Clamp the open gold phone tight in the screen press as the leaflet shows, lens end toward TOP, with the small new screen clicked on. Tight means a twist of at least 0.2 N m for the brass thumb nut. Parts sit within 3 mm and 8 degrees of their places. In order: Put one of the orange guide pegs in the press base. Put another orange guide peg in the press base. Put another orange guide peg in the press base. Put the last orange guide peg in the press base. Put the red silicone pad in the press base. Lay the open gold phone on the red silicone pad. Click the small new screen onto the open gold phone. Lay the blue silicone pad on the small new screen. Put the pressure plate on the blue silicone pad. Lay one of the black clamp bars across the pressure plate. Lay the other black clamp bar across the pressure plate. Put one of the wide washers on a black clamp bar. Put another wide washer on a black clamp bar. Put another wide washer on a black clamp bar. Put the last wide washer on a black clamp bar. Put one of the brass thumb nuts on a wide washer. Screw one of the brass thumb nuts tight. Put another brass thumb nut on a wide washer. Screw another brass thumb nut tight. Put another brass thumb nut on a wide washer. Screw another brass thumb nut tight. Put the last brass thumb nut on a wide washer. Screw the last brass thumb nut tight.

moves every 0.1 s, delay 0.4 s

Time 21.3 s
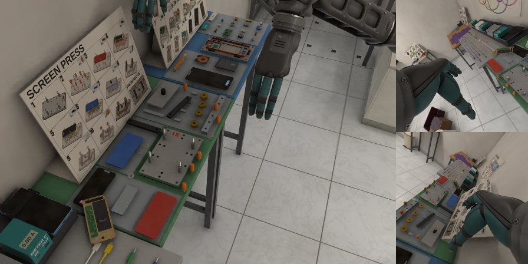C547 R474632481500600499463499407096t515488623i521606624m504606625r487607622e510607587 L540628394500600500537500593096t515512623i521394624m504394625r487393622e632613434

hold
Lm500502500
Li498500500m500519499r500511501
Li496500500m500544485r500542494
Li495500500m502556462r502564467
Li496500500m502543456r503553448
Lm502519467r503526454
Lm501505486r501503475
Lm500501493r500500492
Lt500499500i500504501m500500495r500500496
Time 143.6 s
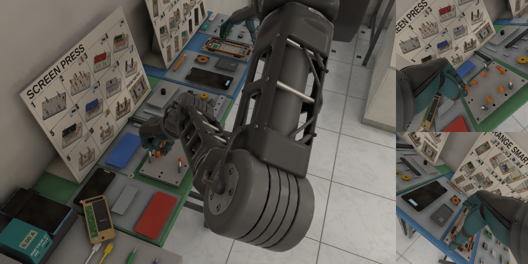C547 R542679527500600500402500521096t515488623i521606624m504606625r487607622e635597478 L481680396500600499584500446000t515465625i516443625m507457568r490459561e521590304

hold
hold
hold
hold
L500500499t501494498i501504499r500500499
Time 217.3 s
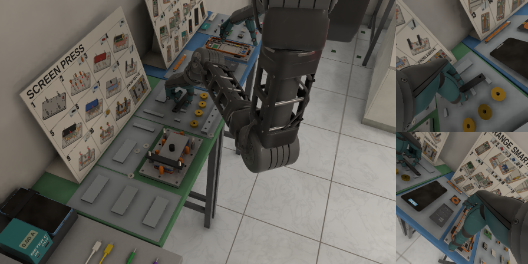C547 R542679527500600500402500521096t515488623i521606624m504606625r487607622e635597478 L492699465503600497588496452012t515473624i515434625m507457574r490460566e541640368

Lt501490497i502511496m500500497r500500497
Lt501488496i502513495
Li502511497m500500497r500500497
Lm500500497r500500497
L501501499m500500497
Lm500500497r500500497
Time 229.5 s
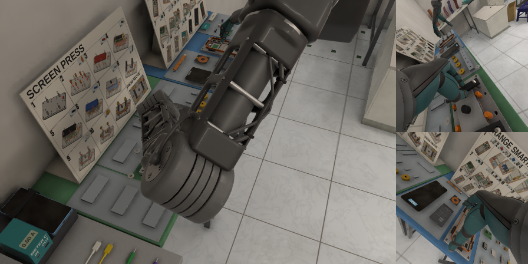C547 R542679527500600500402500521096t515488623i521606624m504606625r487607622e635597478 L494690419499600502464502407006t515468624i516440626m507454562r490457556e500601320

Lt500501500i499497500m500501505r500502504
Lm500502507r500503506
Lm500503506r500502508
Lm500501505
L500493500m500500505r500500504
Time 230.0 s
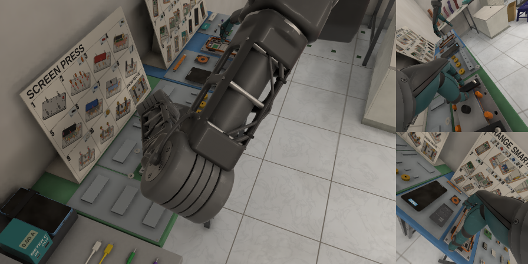C547 R542679527500600500402500521096t515488623i521606624m504606625r487607622e635597478 L494690419499600502464502407013t515473624i516435626m507455562r490457556e500601320

L500479500
L500475500
L500485499m499499502r500500501
hold
hold
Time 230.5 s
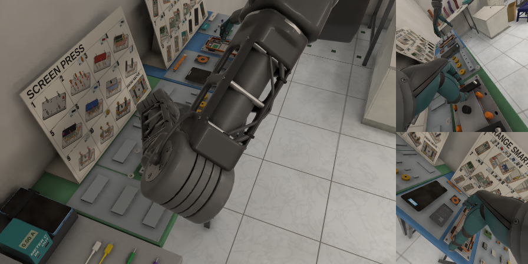C547 R542679527500600500402500521096t515488623i521606624m504606625r487607622e635597478 L494688420499600502464502407012t515473624i515433626m507457572r490460565e500600320

hold
Lt500501501i500499500
Lt499509502i499489501
Lt499523502i499475501
Lt500533499i500468499
Lt501531497i501472497
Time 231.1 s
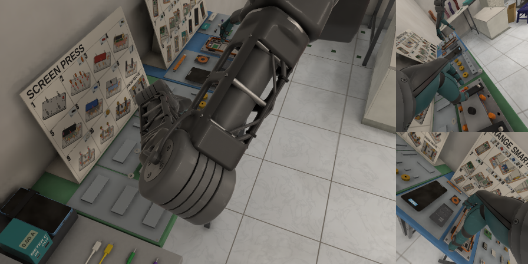C547 R542679527500600500402500521096t515488623i521606624m504606625r487607622e635597478 L494683419499600502464502407013t515473624i515433626m506456574r490460566e500598318

hold
hold
hold
hold
L480499501500493499500t500489501i500512501
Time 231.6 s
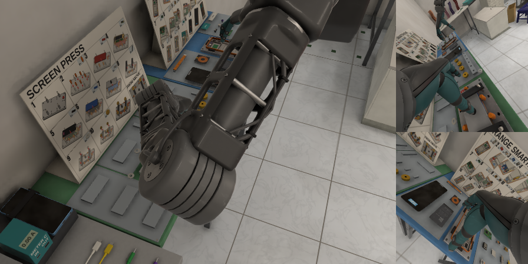C547 R542679527500600500402500521096t515488623i521606624m504606625r487607622e635597478 L494683419499600502464502407065t515507624i515398625m506456574r490460566e500598318

L460498502500487499500t500484501
L448496503500484499500t500486499i500512499
L451497503501484499500t500490494i500510490
L458504502501485499500t500489487i500512483
L467513501500488500500t501489484i501511484
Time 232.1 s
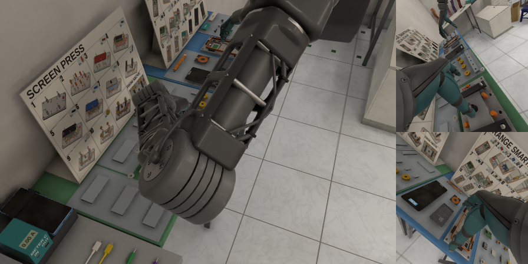C547 R542679527500600500402500521096t515488623i521606624m504606625r487607622e635597478 L489683419499600502470502405062t515506624i515403626m506456574r490460566e500598318

L480527501500493500500t501489488i501510491
L491536501t501488493i501510497e497514514
L499531500t499498499i500500499
L500517500500500501500t500495498i501504498m500500498r500500498
L500507499t500499499i500503500m500501500r500500501
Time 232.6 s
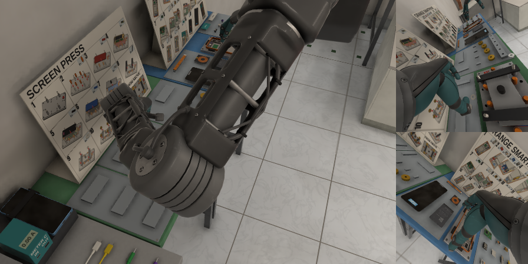C547 R542679527500600500402500521096t515488623i521606624m504606625r487607622e635597478 L467685420500600503494503400032t516486611i516422609m506456574r490460566e497599321

Lr500500501
Lt500499500m500500501r500500501
Lt500498500i500502500
Lt501494499i501505498m500500497r500500497
Lt500499500i500502500m501500500r500500499
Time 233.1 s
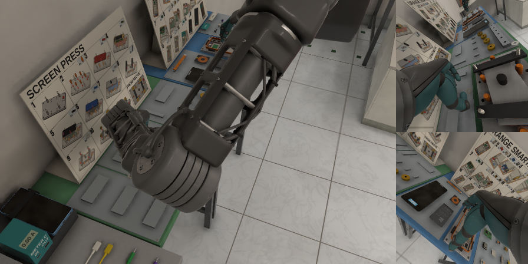C547 R542679527500600500402500521096t515488623i521606624m504606625r487607622e635597478 L466696420500600503495503400019t517477606i517430607m506457574r490460566e496604326

Lt501497499i501504499m500500499r500500499
Lt500501501i499497501m500500502r500500502
L500501500r500500501
L500507500
L501514500
L501516499
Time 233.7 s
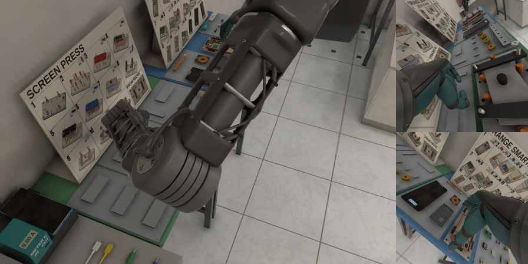C547 R542679527500600500402500521096t515488623i521606624m504606625r487607622e635597478 L466696420500600503495503400013t517473605i518435607m506457573r490460565e496604326

L500514499
L500511500
L500509500
L500506500
hold
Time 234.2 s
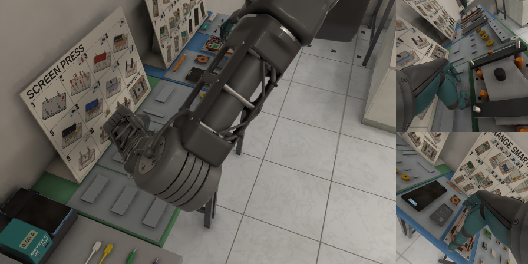C547 R542679527500600500402500521096t515488623i521606624m504606625r487607622e635597478 L466701420500600503495503400015t517474606i517431608m506457574r490460566e497606327

hold
hold
Lt499501501
L500503500t500496501i501505500
hold
hold
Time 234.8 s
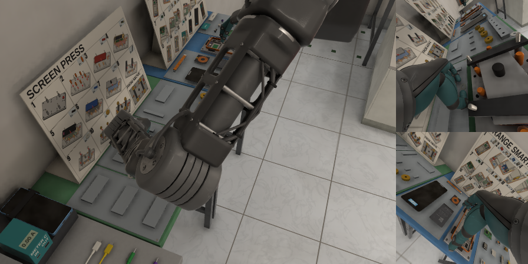C547 R542679527500600500402500521096t515488623i521606624m504606625r487607622e635597478 L466704420500600503495503400015t517474606i517431607m506457574r490460566e497608329

Li500504501
Lt500498501i500504501
Li500504501
Lt500497500i500505500
Lt500497500i500505500
Lt500496500i500505500
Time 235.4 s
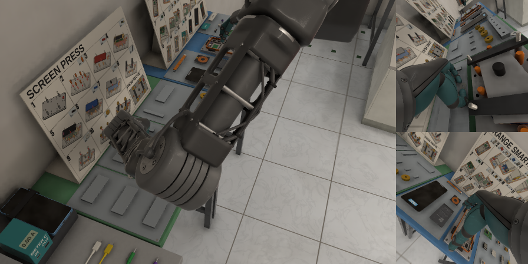C547 R542679527500600500402500521096t515488623i521606624m504606625r487607622e635597478 L466704420500600503495503400008t517470606i518437607m506457574r490460566e497608329

Lt500501500i500501500
Lt500498499i500502499m500500498r500500498
Lt501497498i501503498m500500497r500500497
Lm500500497
Lm500500497r500500497
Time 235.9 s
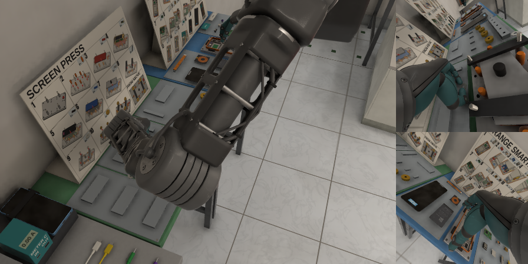C547 R542679527500600500402500521096t515488623i521606624m504606625r487607622e635597478 L466704420500600503495503400004t517468606i518442608m506457574r490460566e497608329

Lt500498499m500500497r500500497
hold
Lm500500497r500500497
L502502500
L502499500m500500497r500499498
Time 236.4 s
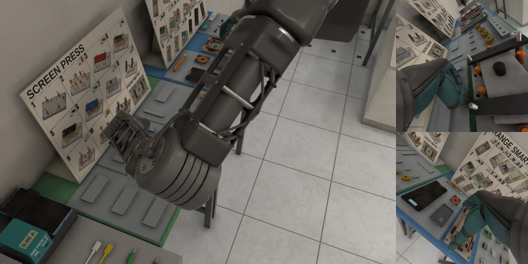C547 R542679527500600500402500521096t515488623i521606624m504606625r487607622e635597478 L466704420500600503495503400003t518467606i519440607m506457571r490460562e497608329

L502494500
L503484501
L505474501i500505498m500499498r500499499
L517469505499500500500
L529469509498500500500r500499499
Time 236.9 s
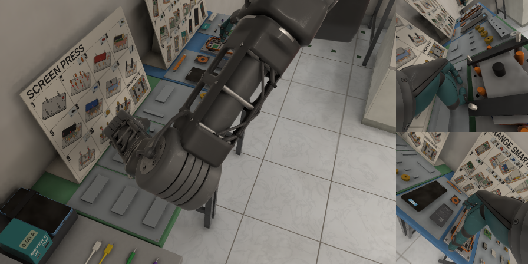C547 R542679527500600500402500521096t515488623i521606624m504606625r487607622e635597478 L466703420500600503495503400003t518467606i519441608m506457566r490459559e497608329

L533473511497500500500
L527480509
L515492506
L505503502
L501506501
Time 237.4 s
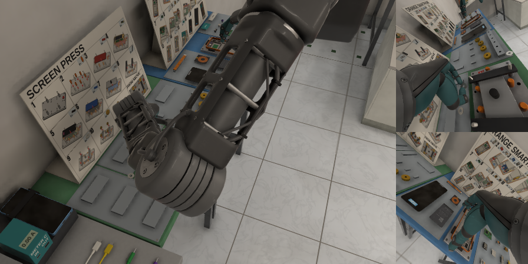C547 R542679527500600500402500521096t515488623i521606624m504606625r487607622e635597478 L475690423499600501495501400004t518467606i518441608m506456564r490458557e498603324

L500504500
hold
hold
hold
hold
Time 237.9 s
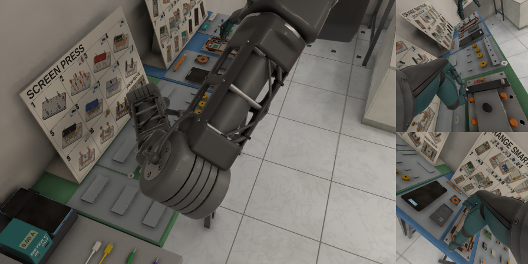C547 R542679527500600500402500521096t515488623i521606624m504606625r487607622e635597478 L480688425500600500495499400004t518467606i518441608m506456564r490458557e499603323

hold
L499501499
L498502499
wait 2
L500503500
L500505499
L501505500
hold
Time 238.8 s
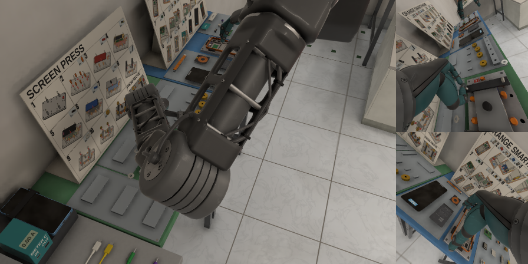C547 R542679527500600500402500521096t515488623i521606624m504606625r487607622e635597478 L479689425500600500495499400004t518467606i518441608m506456564r490458557e499603323

L500500500
hold
L500501500
L500505500
L500508500i501504498
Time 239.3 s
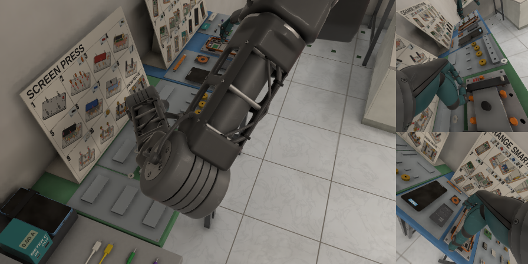C547 R542679527500600500402500521096t515488623i521606624m504606625r487607622e635597478 L480690424500600500495500400004t518467606i518441608m506456564r490458557e499604323

L500507500t500499500i500501500
Lt500501500i500499500
Lt500504500i500497500
Lt500506500i499494500
Lt500506501i499492500m500501504r500501504
Lt499503500m500501507r500501505
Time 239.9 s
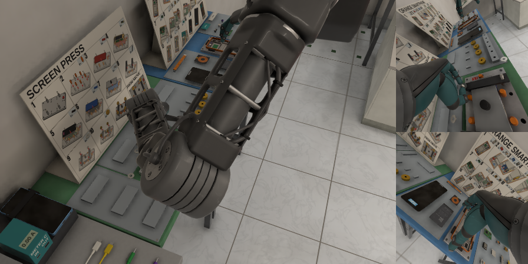C547 R542679527500600500402500521096t515488623i521606624m504606625r487607622e635597478 L479692424500600500495500400004t518467606i518441608m506456564r490458557e499605324

Lm500501507r500501505
L500498500t500501500m500500506r500501505
L498490499t500501500r500501504
L495484498500501500500
L487490494500506500500m500500501
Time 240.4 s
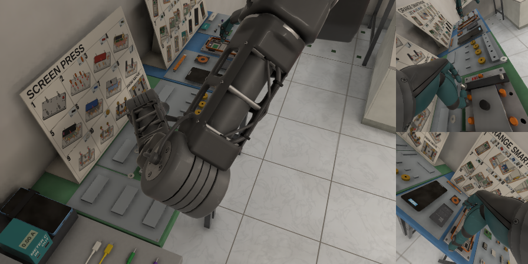C547 R542679527500600500402500521096t515488623i521606624m504606625r487607622e635597478 L479693424500600500495500400014t518474607i517433608m506457568r490459560e499605324

L479502491501511499500
L473510488501514499500
L471513487501515500500
L471514488501516500500
L472514488502515500500
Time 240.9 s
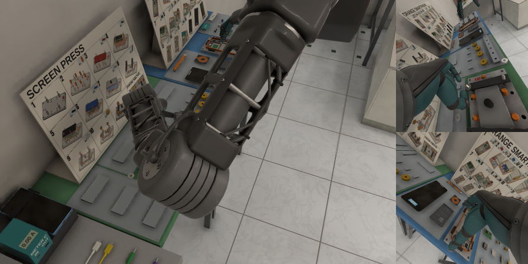C547 R542679527500600500402500521096t515488623i521606624m504606625r487607622e635597478 L477688423500600500492500400015t517475606i517432608m506457573r490460566e498602323

L479509492502511500500
L490505495501506500500
L496502498
hold
hold
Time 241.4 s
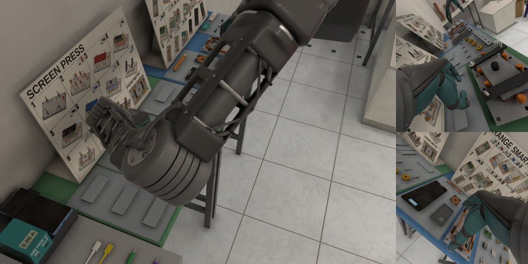C547 R542679527500600500402500521096t515488623i521606624m504606625r487607622e635597478 L463694417501600502467502406015t517475606i517432608m506457574r490460566e493604329

hold
hold
L500507500
L500514500e498504506
L501516500
L500513500
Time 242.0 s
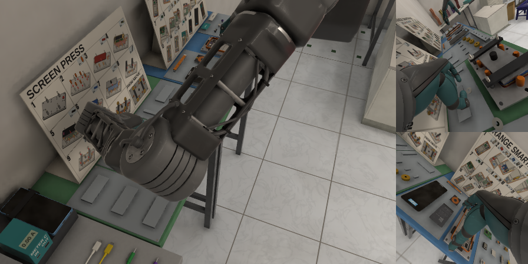C547 R542679527500600500402500521096t515488623i521606624m504606625r487607622e635597478 L460696416501600503462503408015t517475606i517432608m506457574r490460566e492604331

L501512499
L500510500
L500506500
hold
Li500499500
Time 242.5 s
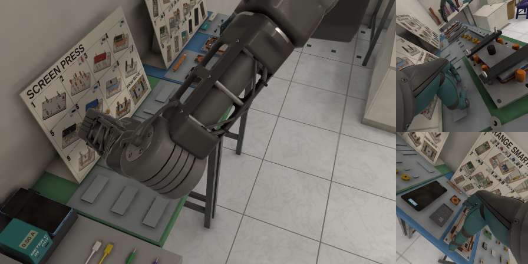C547 R542679527500600500402500521096t515488623i521606624m504606625r487607622e635597478 L460701416501600503462503408015t517475606i517432608m506457574r490460566e492606333

hold
Lt500496501i501505500
hold
hold
Lt500497500i500505500
Li500505500
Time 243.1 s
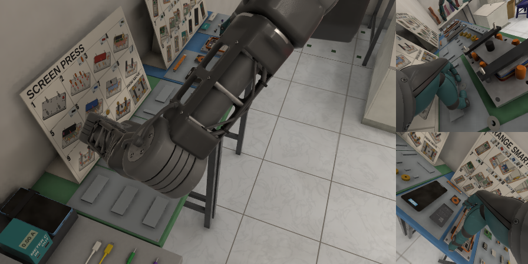C547 R542679527500600500402500521096t515488623i521606624m504606625r487607622e635597478 L460704416501600503462503408015t518474606i517432608m506457574r490460566e492608334

Lt500498500i500505500
Lt500497500i501505500
Lt500496501i501504501
Lt500497501i500502501
L501502499499500500500t500499499i500502499
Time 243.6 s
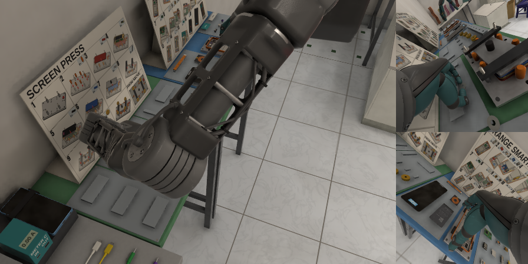C547 R542679527500600500402500521096t515488623i521606624m504606625r487607622e635597478 L460704416501600503462503408006t518470606i518440607m506457574r490460566e492608334

L501503499t500497498i500503498m500500497r500500497
hold
Lt501496498i501505498m500500497r500500497
Lm500500497r500500497
hold
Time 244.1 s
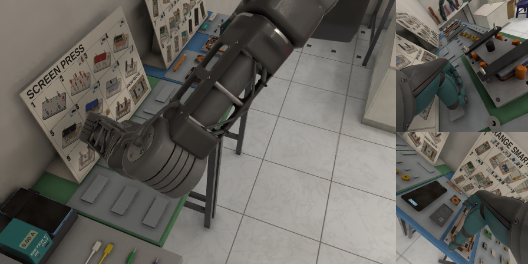C547 R542679527500600500402500521096t515488623i521606624m504606625r487607622e635597478 L460704416501600502462502408004t518468606i518442608m506457574r490460566e492608334

L501502500t500497498m500500497r500500497
L501499500
L502494499m500500497r500499498
L505485495
L509476490t500498499i501505498m500499498
L516470482499500501500t500499499i500504498m500499500r500499500
